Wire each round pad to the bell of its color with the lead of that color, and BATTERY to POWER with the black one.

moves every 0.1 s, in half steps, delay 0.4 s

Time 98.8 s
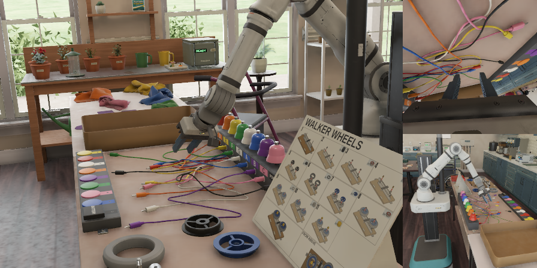C515 R478607601445573541427481435041e562488594

R457498455519440497500
R467496466514456498500
R481498478509472500500
R490498489504486502500
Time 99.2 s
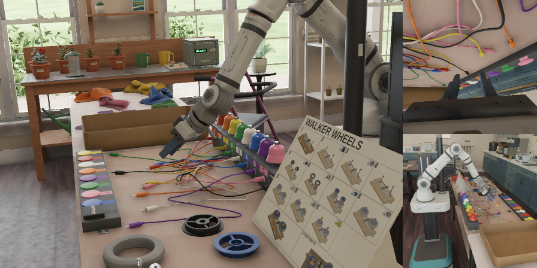C515 R468606588432571516471493405041e561489596

hold
hold
hold
R492504503500502500475
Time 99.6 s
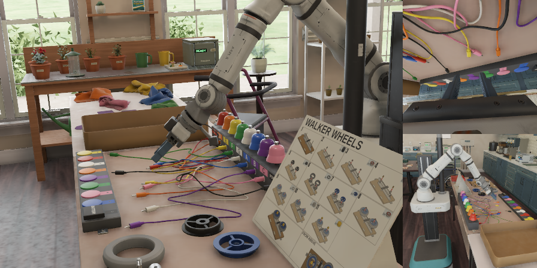C515 R463606583430571504494501400041e559490597

R483512503
R477524503500504500500
R474534504
R472544503500502500500
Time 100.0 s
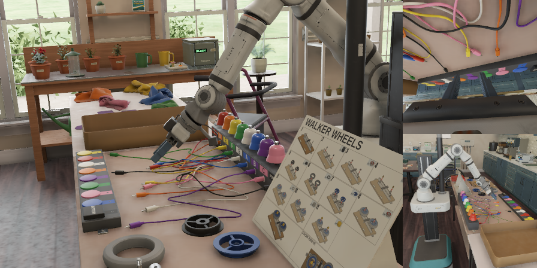C515 R462606583430571505494501400041e559491597

R474550504500502500500
R479548502500502500500
R486544502500504500500
R490536502
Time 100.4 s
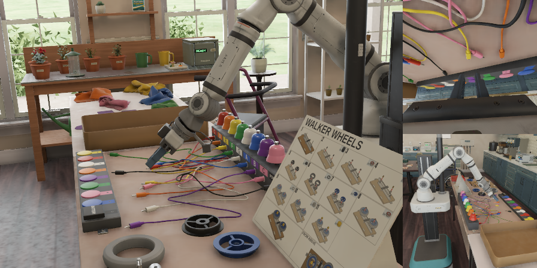C515 R457614584430571506492501400016e553498596

R494526499
R497514501
R500504500
hold
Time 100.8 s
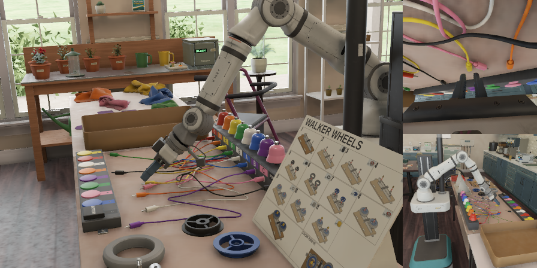C515 R453623584430571508490501400016e548505595

R500500500500500500484
hold
hold
hold
hold
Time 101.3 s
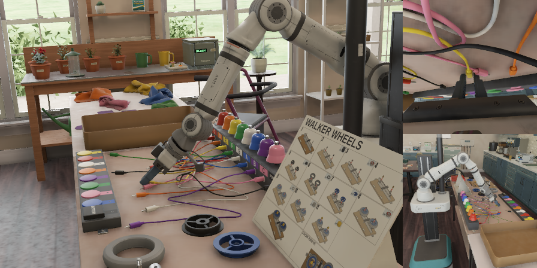C515 R453625584430571508490501400016e547507594

R499498508
R497498516
R496500520
R497500516500500500510
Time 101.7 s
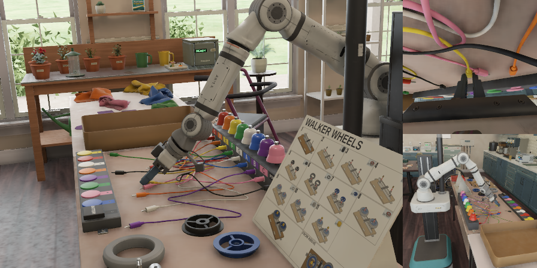C515 R453625584430571508490501400011e547507595

R498500510500500500508
hold
hold
R502500501
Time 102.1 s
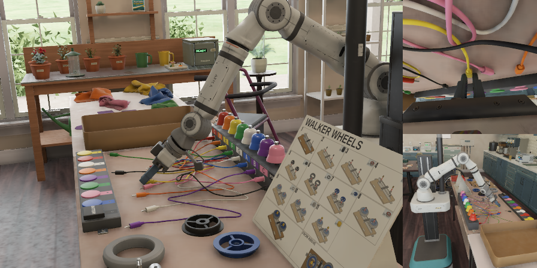C515 R452625588430571508490501400011e546507597

R509500500
R516500498
R521500496
R521498498
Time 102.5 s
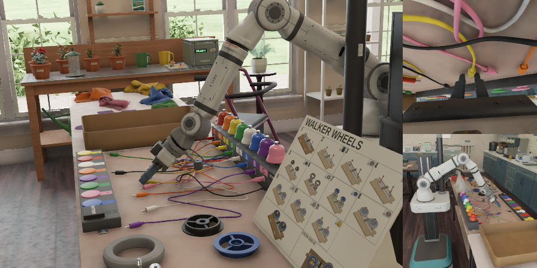C515 R452625588430571507490501400019e546507597

R513498499
R504500500
hold
hold
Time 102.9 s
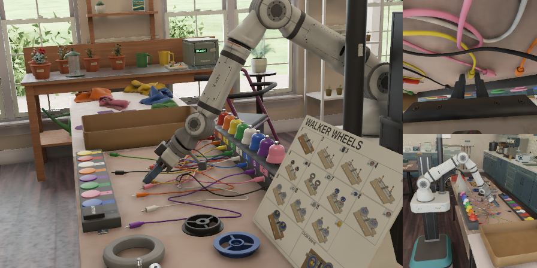C515 R456625588430571508490501401019e548505596

hold
hold
hold
hold
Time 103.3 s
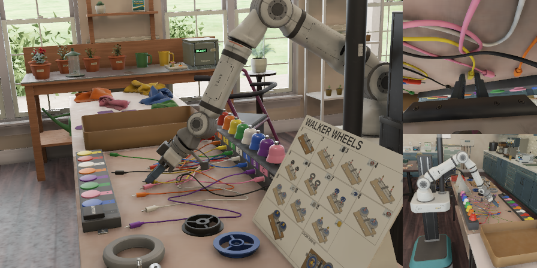C515 R457625588430571508490501400019e548505596

R503502497
R506502496
R506504496
R503504497
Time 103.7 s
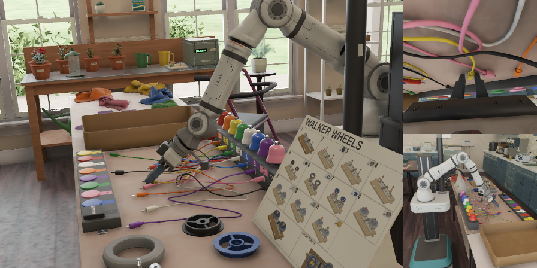C515 R457625588430571508490501400019e548505596

hold
hold
R503504499500498500482
hold
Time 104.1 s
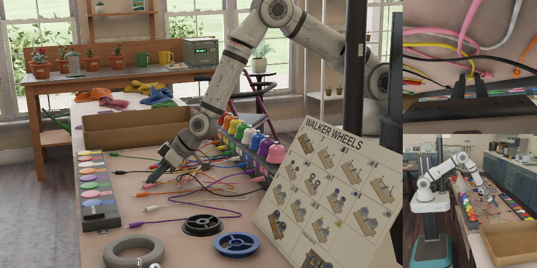C515 R458625587430571508490501401018e548505596

hold
R503504499499500497500
hold
hold
hold
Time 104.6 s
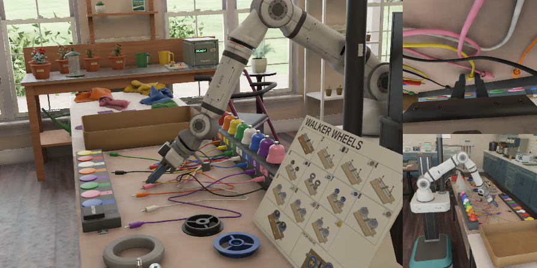C515 R458625587430571507491501400014e548505596

hold
R504490502
R505472502498502499500
R505440504494510499500
R505418509487522501500
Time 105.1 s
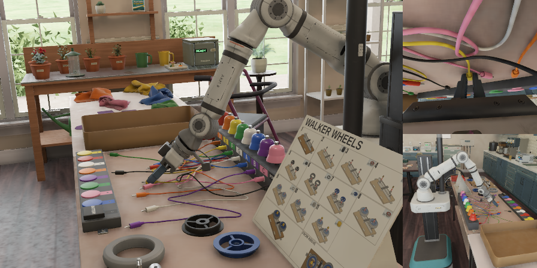C515 R458625587430571507491500400011e548505596

R497412521471542502500
R486424537457562503500
R466448557449576506500
R449472571445582511500
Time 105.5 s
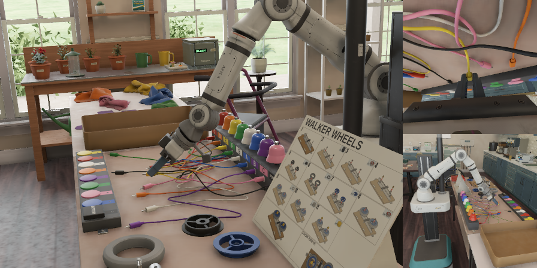C515 R459614588431572509483495402011e553497597

R441492579442586512500
R440498581440586513500
R439500578439584514500
R439500578437582514500
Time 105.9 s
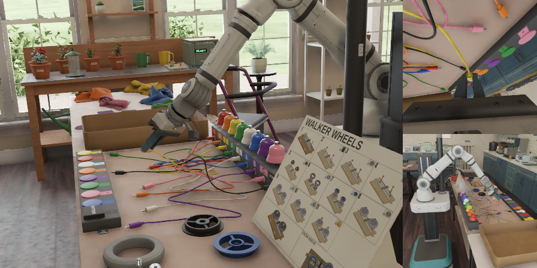C515 R452603599434573519439463430011e555493602

R437502577434580515500
R438502575433578518500
R438500575430574519500
R437498573428572519500
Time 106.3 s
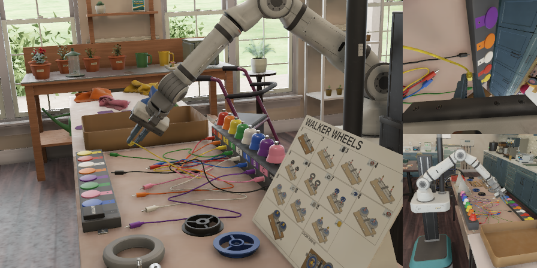C515 R439603616441577524420440500011e548501609

R435498572428570520500
R434498569427566522500
R436496570430556524500
R440498567439548523500
